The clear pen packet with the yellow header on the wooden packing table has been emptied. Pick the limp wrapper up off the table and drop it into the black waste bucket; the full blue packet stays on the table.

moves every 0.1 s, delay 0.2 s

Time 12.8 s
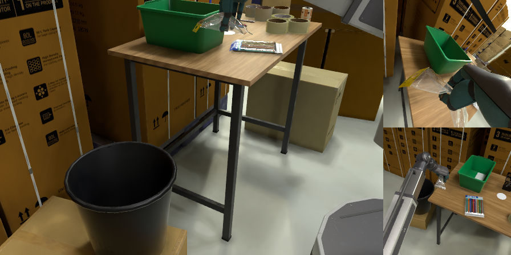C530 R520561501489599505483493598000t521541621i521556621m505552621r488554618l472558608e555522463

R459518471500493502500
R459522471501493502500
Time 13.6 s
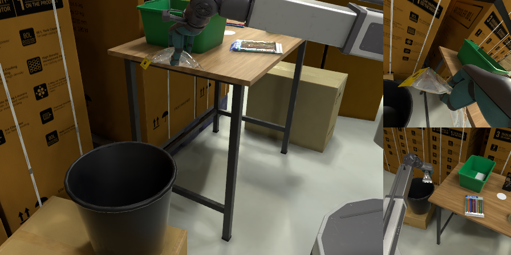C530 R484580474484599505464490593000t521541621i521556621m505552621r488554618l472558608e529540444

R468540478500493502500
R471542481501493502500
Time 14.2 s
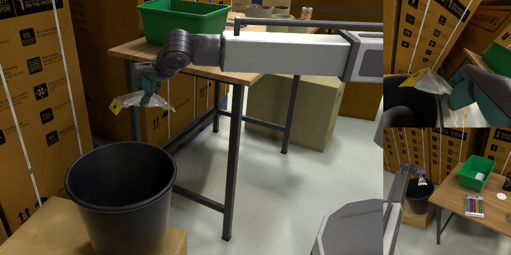C530 R463607460481598504450487585000t521541621i521555621m505552621r488554618l472558608e515564434

R482550487501493502500
R485552488500493502500
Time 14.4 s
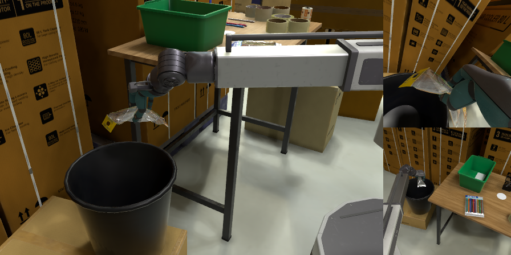C530 R460614457480598504447486583000t521541621i521555621m505552621r488554618l472558608e513569433

R488552491500493502500
R491549494501494502500
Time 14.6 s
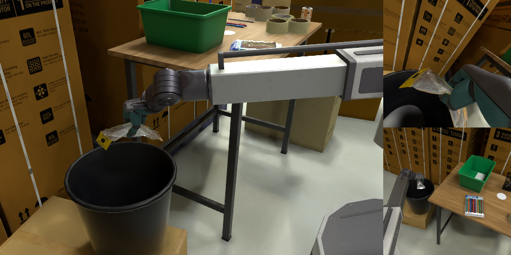C530 R454628453478598503441484579000t521541621i521555621m505552621r488554618l472558608e509584430

R494545496501494501500
R497535499500495501500
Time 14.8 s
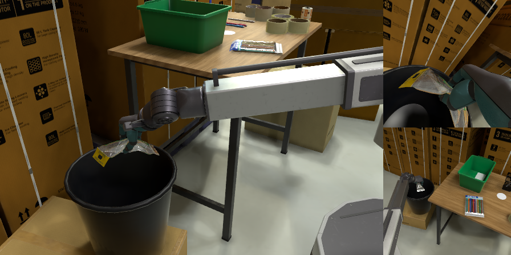C530 R452639451477597503438483576000t521541621i521555621m505552621r488554618l472558608e508594430

R499525500500497501500
R500513501
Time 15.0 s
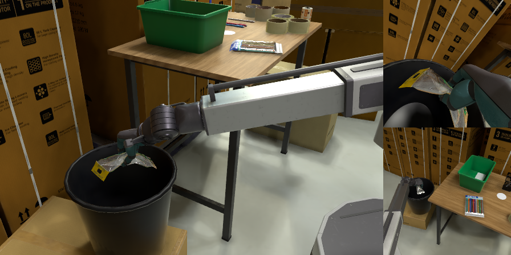C530 R450649450477597503434482573000t521541621i521555621m505552621r488554618l472558608e508601430

R501505501
hold
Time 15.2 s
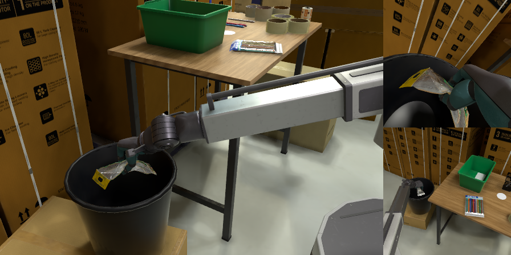C530 R450653449476597502433482572000t521541621i521555621m505552621r488554618l472558608e508605430

hold
hold
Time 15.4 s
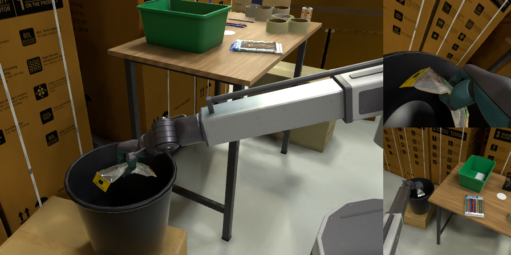C530 R450654450476597502433482572000t521541621i521555621m505552621r488554618l472558608e508605430

hold
hold
R500498501
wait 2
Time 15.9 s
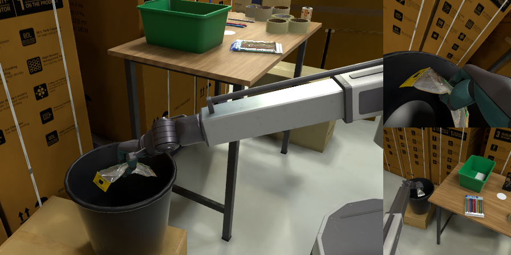C530 R450654450476597502433482572000t521541621i521555621m505552621r488554618l472558608e508605430

hold
Rt499486501i500508501m499509501r500508500l501508500
Rt497471501m500508500r501508500l500512500
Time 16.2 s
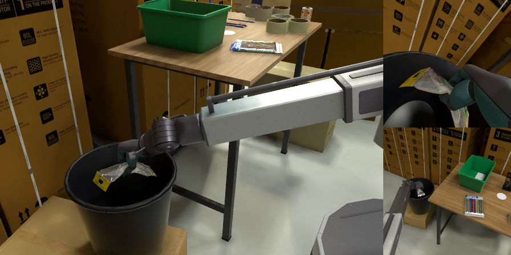C530 R450654450476597502433482572000t521541621i521555621m505552621r488554618l472558608e508605430

Rt496463502i500513502m500511502r501516503l501512500
Rt497474500i500513501m500513502r500518503l502512499
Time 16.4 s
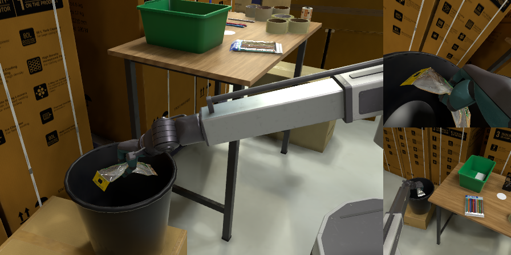C530 R450654450476597502433482572014t520530622i521560622m504558621r488559618l473564608e508605430

Rt498483499i500513501m500514503r500518503l503512498
Rt499492499i500515500m500514502r499516501l501511498
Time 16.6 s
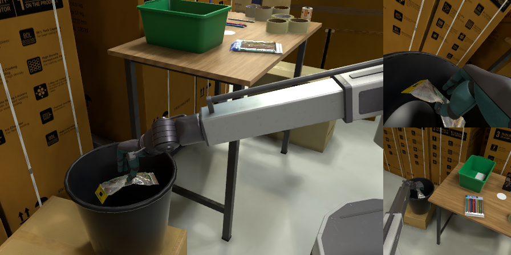C530 R450654450476597502433482572043t518508623i521568623m505564623r489569621l473571608e508605430

Ri500518499m500514501r499514499l499513497
Ri500515499m500513500r499512498l497515496
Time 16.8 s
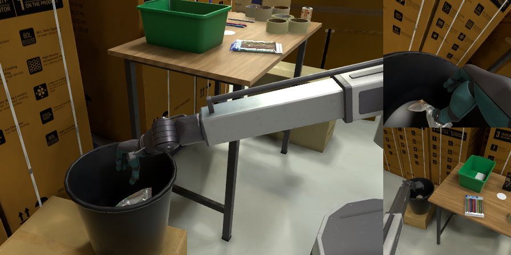C530 R450654450476597502433482572058t517502622i521576624m504573624r488580622l475579607e508605430

Ri500513498m500513499r499511498l498512496
Rm500513499l499508497
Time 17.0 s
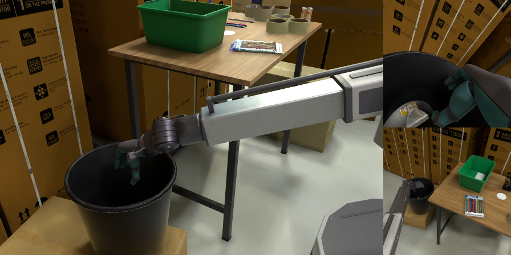C530 R450654450476597502433482572069t517501622i521588623m504582624r488588621l473587605e508605430

hold
Rm500506499
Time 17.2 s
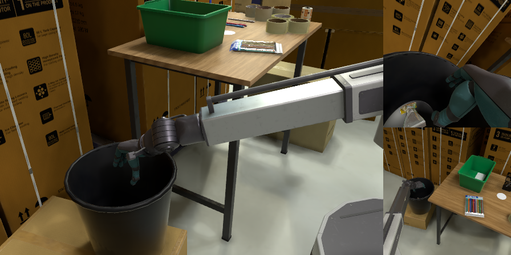C530 R450654450476597502433482572076t517500622i521593622m504589624r487594620l472594602e508605430

hold
R501494500
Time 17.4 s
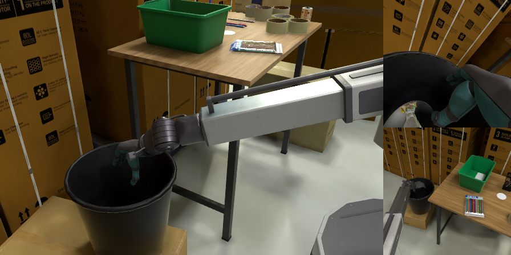C530 R450654450476597502433482572079t517500622i521595622m504594624r487595620l472595602e508605430

R503481498
R505468495
